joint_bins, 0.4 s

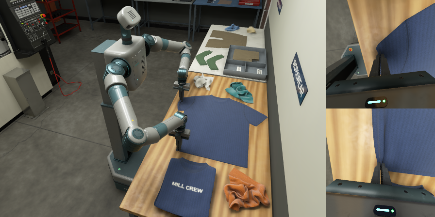R joints 64 51 -91 117 -115 79 -21, 483 -255 835, 0 0 -100, 100 1 0, 4. L joints 53 57 -90 137 54 -84 -8, 356 254 834, 0 0 -100, 100 1 0, 4. Torso joints 789. Base. Camera 719 -1170 1941, -27 73 -63, 94 33 -2

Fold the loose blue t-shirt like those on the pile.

129 129 129 129 129 129 128 0 132 128 130 129 133 126 127 12 128 128 128 128
